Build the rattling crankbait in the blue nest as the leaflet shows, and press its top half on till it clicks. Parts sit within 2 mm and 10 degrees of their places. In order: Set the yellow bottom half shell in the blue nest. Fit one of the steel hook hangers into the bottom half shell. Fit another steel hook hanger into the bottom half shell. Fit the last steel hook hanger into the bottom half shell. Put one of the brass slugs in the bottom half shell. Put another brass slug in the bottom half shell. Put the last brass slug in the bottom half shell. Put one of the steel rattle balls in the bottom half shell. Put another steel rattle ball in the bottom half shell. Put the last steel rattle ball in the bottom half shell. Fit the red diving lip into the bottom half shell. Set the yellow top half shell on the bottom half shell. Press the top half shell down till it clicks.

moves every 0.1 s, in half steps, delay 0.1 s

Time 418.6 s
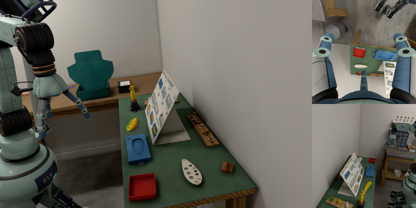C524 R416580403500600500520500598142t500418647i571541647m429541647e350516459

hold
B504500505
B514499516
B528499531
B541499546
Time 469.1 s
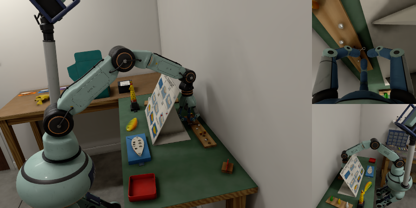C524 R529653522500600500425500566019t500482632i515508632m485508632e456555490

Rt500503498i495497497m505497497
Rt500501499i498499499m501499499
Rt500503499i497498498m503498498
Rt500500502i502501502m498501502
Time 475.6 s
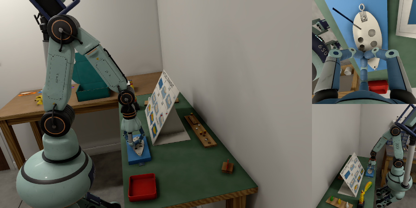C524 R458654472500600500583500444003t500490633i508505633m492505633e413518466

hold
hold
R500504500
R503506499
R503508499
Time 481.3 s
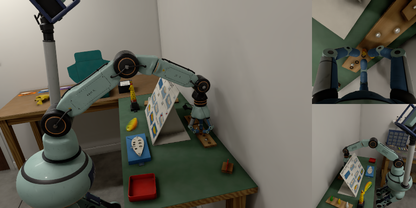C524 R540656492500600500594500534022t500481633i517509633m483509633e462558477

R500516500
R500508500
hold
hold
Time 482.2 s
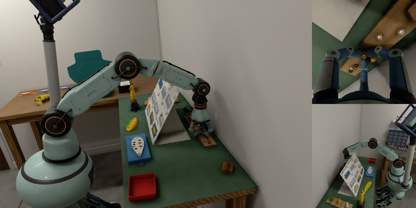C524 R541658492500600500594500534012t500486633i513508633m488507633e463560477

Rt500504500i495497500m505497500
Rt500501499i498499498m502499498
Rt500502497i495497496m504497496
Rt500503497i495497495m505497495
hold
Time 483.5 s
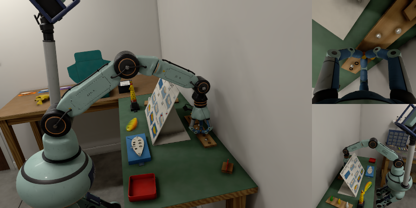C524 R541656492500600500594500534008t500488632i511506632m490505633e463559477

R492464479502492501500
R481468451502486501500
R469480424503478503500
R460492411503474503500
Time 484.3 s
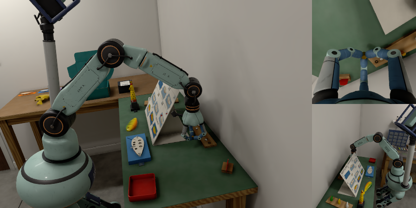C524 R525649467499600504582499558008t500488632i511506632m490505633e453544465

R403492475498496499500
R399492484498498499500
R400492492
R400494502
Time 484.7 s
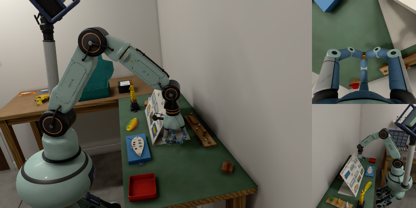C524 R503648462500600503579498561008t500488632i511506632m490505633e439531463

R400496516497500501500
R402498527497502501500
R404500535497504501500i497497497
R407502539497504501500
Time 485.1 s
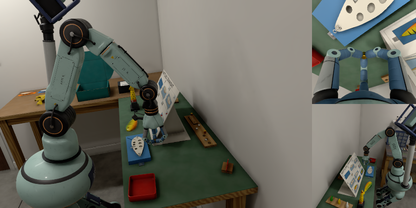C524 R481647466500600502580499560008t500488632i511506632m490505633e424522464

R411506540499504502500
R415512540499504502500
R427520535499504502500
R452526522
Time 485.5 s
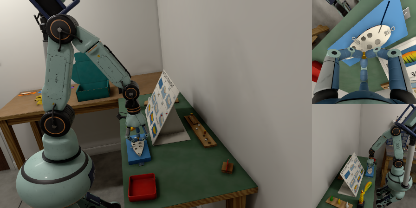C524 R462649474501600500582499557008t500488632i511506632m491505632e412517466

R481526509
R495518502
hold
hold
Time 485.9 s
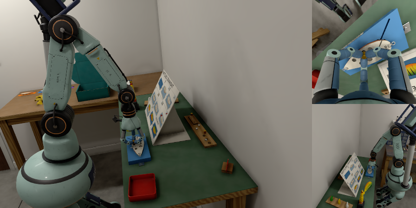C524 R457654476500600500582500557008t500488632i511506632m491505632e412518467

hold
hold
R503502499
R501504498
R500504500
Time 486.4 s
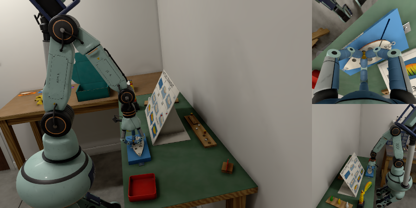C524 R457654476500600500582500557008t500488632i511506632m491505632e413518467

R500504500
R500504500
R500506500
hold
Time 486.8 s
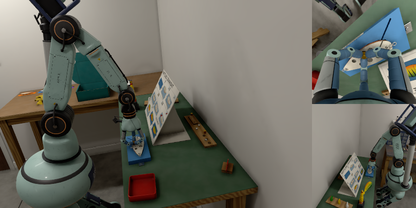C524 R458655476500600500582500557008t500488632i511506632m491505632e414518467

R500504500
hold
hold
hold
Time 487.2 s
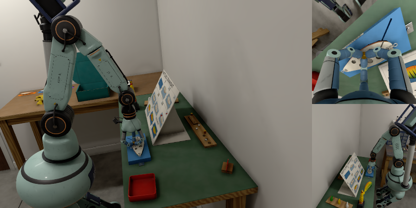C524 R458656476500600500582500557008t500488632i511506632m491505632e415518467

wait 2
Rt500501499i498499499m502499499
Rt500501500i499500500m501500500
Rt500498500i502501500m498501500
Rt500497500i503501500m497502500
hold
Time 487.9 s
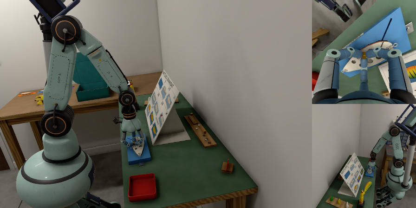C524 R458656476500600500582500557009t500487633i512507633m490506633e415518467

Rm497501500
Ri500501500m498501500
hold
hold
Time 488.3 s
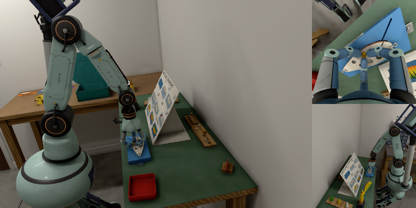C524 R458656476500600500582500557015t500484632i514508632m486508633e415518467

hold
R500492500t500497500i503502500m497502500
R501480498
R509468495t500497500
R523460489
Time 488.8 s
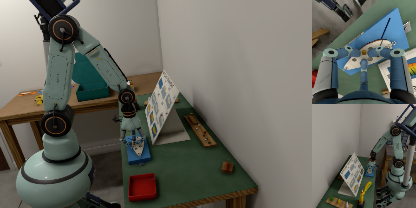C524 R458653476500600500582500557020t500482632i516509632m484509633e413518467

R551466475
R578476463502502501500
R593486457
R596494454502502501500
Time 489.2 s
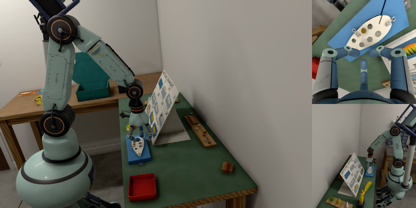C524 R471646470499600501583500556022t500481633i517510632m483510633e413518465

R599500457503502499500
R598502464501502498500
R601504476500504500500
R604506489500506500500
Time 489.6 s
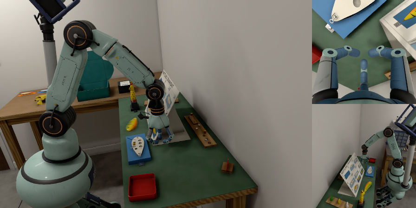C524 R493646461499600503584499555022t500481633i517510632m483510633e428524463

R605508502501508498500
R603510510501508498500
R605510522500510500500
R599508533500512500500
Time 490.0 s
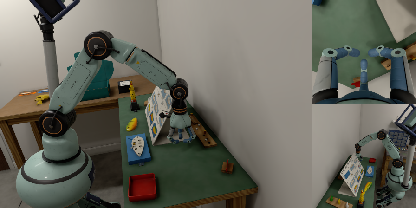C524 R516647462498600504587500550022t500481633i517510632m483510633e444535462

R588502552498518499500
R575498572497524497500
R562494586497526497500
R553494590497528497500
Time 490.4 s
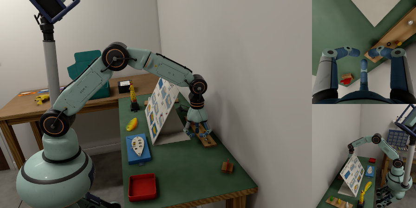C524 R534648475499600502593501536022t500481633i517510632m483510633e456547467

R549500589497528497500
R546508581496524498500
R532518550498516499500
R518524524
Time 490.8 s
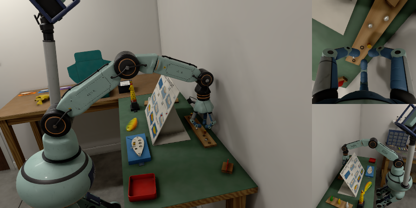C524 R545648493499600499598501518022t500481633i517510632m483510633e463559476

R508516506501502498500
hold
hold
hold
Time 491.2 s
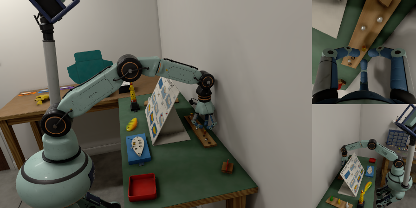C524 R546651495501600500599499516022t500481633i517510632m483510633e465563478

hold
R500510500
R499522502
R499530502
R500530500
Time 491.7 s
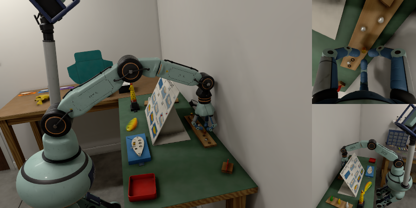C524 R546654495501600500599499516022t500481633i517510632m483510633e465563478

R500524500
R500516500
R500508500
hold
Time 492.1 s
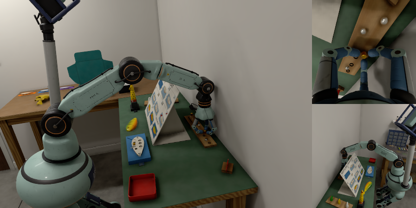C524 R546658495500600500599500516022t500481633i517510632m483510633e466565478

hold
Rt500506500i496497500m505497500
hold
hold
Rt500504500i496498500m505497500
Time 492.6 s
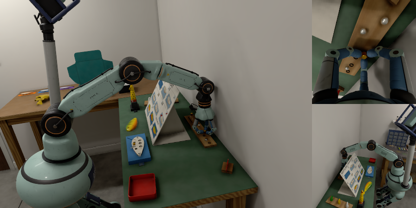C524 R546659495500600500599500516014t500486633i514508633m487508633e466566478

Rt500504500i496498500m505497500
Rt500504500i496498500
Rt500500499i498499498m502499498
Rt500502497i495498496m504497495
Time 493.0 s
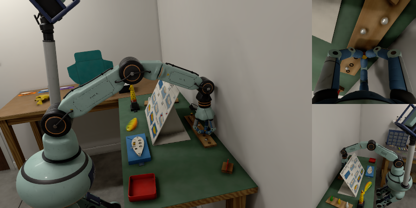C524 R546658495500600500599500516008t500489633i512507634m490506634e466566478

Rm505497495
Ri496498497m504498497
Rt500502499
hold
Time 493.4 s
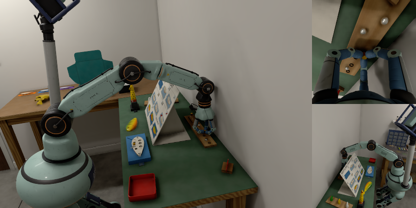C524 R546659495500600500599500516008t500488632i511506632m490505632e466566478

hold
R500494500
R500488500
R500484500
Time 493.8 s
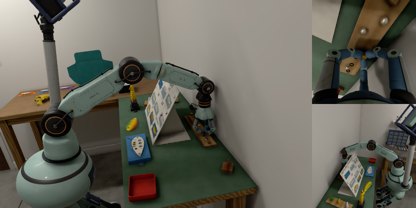C524 R546658495500600500599500516008t500488632i511506632m490505632e466565478

R500480500
R494468493500498500500
R485462480502492501500
R468466450504484502500
